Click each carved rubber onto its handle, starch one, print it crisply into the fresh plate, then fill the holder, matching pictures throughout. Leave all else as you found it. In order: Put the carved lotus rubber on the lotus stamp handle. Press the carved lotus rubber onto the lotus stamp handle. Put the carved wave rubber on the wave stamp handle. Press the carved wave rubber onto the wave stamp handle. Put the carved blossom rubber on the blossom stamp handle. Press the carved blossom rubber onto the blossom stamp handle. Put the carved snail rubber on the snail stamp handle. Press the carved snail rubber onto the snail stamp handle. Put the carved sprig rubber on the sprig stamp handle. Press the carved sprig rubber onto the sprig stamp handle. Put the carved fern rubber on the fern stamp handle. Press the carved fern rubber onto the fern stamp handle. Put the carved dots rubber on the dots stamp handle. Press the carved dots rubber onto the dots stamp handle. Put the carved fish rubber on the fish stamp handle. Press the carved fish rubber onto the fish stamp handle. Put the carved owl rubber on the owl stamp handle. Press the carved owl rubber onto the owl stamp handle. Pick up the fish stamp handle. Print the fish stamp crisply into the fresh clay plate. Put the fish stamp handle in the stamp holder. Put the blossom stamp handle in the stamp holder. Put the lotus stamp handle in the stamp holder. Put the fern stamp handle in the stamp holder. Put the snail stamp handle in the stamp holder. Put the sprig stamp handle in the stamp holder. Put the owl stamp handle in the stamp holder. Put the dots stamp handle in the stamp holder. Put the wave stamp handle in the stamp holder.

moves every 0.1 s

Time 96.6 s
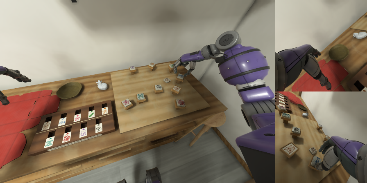C551 R563585358493600504414493551043t515518625i523575626m507576626r490540566e599567280 L379569308500600500512500401096t515512623i521394624m504394625r487393622e388563225 E484550

R489501508
R496507503
R500512500
R501514499
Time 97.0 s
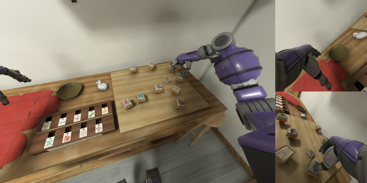C551 R560586360491599505414490551042t515518625i523575626m507576626r490540566e598568281 L379569308500600500512500401096t515512623i521394624m504394625r487393622e388563225 E484550

R501517499
R501519500
hold
Rt499497501
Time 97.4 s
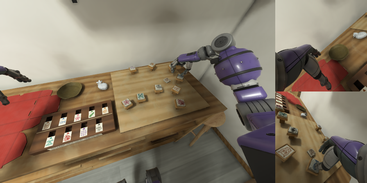C550 R561587360492600505414491551039t516521624i523575626m507576626r490540566e598568282 L379569308500600500512500401096t515512623i521394624m504394625r487393622e388563225 E484550

R499517500t499496501
Rt499495501
R499513500
R499504500t499494502
R499494501t499494502
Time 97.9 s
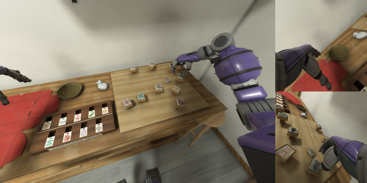C551 R561587360493600504414492551041t515520624i523575626m507576626r490540566e598568282 L379569308500600500512500401096t515512623i521394624m504394625r487393622e388563225 E484550

R500484501
R499479500501501501500t500499500
R495484499500505500500t501502500
R488496499499511499500t501503499
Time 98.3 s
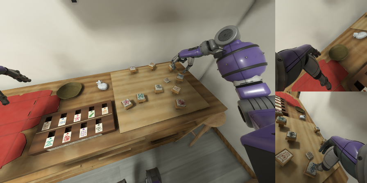C551 R560580360492600504416491553045t514516625i523575626m507576626r490540566e598566283 L379569308500600500512500401096t515512623i521394624m504394625r487393622e388563225 E484550

R481507499497518497500
R476514499496522496500
R476519499496522496500
R480523499497518497500
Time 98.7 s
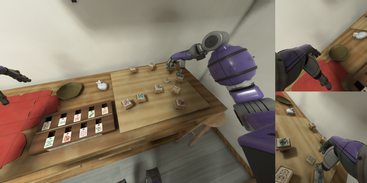C551 R551585359498600501434498575042t515518624i523575626m507576626r490540566e596569282 L379569308500600500512500401096t515512623i521394624m504394625r487393622e388563225 E484550

R489526500499511498500
R496523500500504499500
R500514499
hold
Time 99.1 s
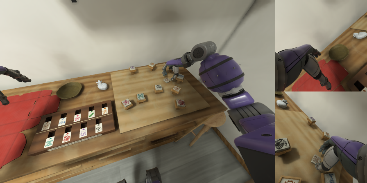C551 R548594359500600500441500581042t515518624i523575626m507576626r490540566e595573279 L379569308500600500512500401096t515512623i521394624m504394625r487393622e388563225 E484550

hold
hold
hold
hold
hold
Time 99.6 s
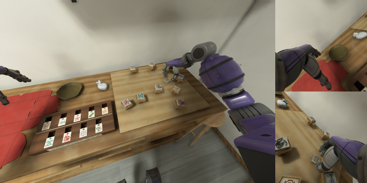C551 R548594359500600500441500581042t515518624i523575626m507576626r490540566e595573279 L379569308500600500512500401096t515512623i521394624m504394625r487393622e388563225 E484550

R499505501500501500500t500498500i500502500m500502500
R499510501
R499514501
R500513501
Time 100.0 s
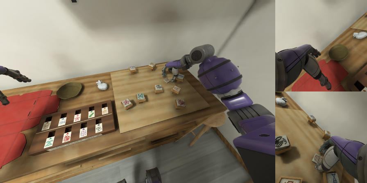C551 R548597359500600500442500581046t515517624i523577626m507577626r490540566e594574279 L379569308500600500512500401096t515512623i521394624m504394625r487393622e388563225 E484550

R500511500
R500508500
R500505500
hold
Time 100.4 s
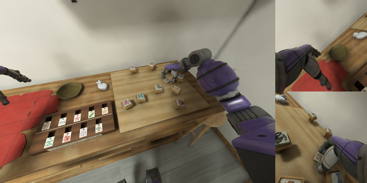C551 R548601359500600500442500581046t515516624i523577626m507578626r490540566e594576278 L379569308500600500512500401096t515512623i521394624m504394625r487393622e388563225 E484550

hold
R500500500500501500500t500503500i500497500m500497500
Rt500505500i500495500m500494500
Rt500505500i500495500
Rt500504500i500495500m500494500
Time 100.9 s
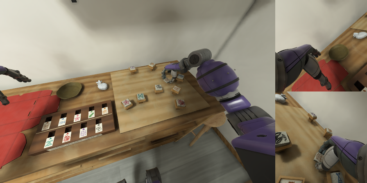C551 R548601359500600500443500582037t515520624i523573626m507573626r490540566e594576278 L379569308500600500512500401096t515512623i521394624m504394625r487393622e388563225 E484550

Rt500504500i500495500m500494500
Ri500495500m500494500
Rt500499500i500494500m500497500
Rt500504499i500498499m500498499
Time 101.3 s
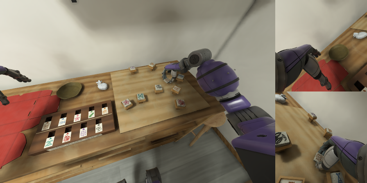C551 R548601359500600500443500582032t515521625i524568626m507568626r490540566e594576278 L379569308500600500512500401096t515512623i521394624m504394625r487393622e388563225 E484550

Rt501513497i500496498m499495497r500500498
Rt502521495i499493498m499492497r500500497
R500498500t502521495i499492498m499491497r500500497
R500490499i499491498r500500497
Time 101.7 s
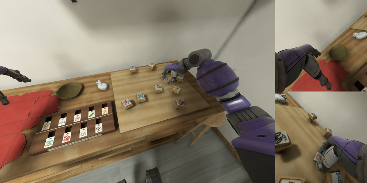C551 R548601359500600500443500582029t515524624i524568625m506568625r490540563e594576278 L379569308500600500512500401096t515512623i521394624m504394625r487393622e388563225 E484550

R501481497500499500500i499490497m500490496r500500497
R502473488500496500500r500500497
R504469478500493500500t501519495r500501497
R507472466500489500500e519491487
